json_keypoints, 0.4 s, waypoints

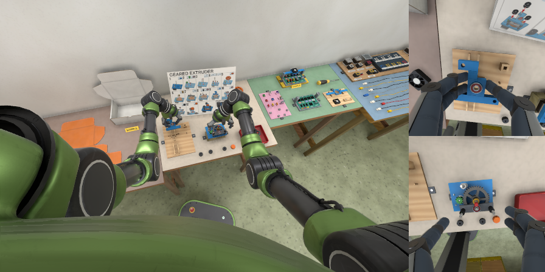R 571 35 141, 1 -1 -100, 45 -89 2, 100, tips 0 -59 145, 12 58 147, -12 58 147. L 559 314 96, -4 2 -100, 45 -89 -4, 26, tips 0 21 144, 12 -21 146, -12 -21 146. Base. Head 13 63. Camera 96 16 964, 44 10 -89, 22 -98 0
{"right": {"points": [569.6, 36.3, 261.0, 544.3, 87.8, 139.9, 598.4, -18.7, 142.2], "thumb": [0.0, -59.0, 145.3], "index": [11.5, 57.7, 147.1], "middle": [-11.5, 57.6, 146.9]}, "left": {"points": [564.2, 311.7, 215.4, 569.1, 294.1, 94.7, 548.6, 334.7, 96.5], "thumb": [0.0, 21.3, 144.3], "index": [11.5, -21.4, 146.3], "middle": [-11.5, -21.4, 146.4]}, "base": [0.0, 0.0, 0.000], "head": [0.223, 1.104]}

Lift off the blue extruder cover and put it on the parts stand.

{"right": {"points": [570.1, 35.7, 260.8, 544.7, 87.6, 139.8, 598.8, -19.5, 141.9], "thumb": [0.0, -58.6, 145.9], "index": [11.5, 57.6, 146.9], "middle": [-11.5, 57.4, 146.8]}, "left": {"points": [563.1, 325.7, 151.9, 564.2, 315.8, 31.3, 550.3, 343.3, 32.9], "thumb": [0.0, 7.7, 139.8], "index": [11.5, -9.6, 142.5], "middle": [-11.5, -9.5, 142.6]}}
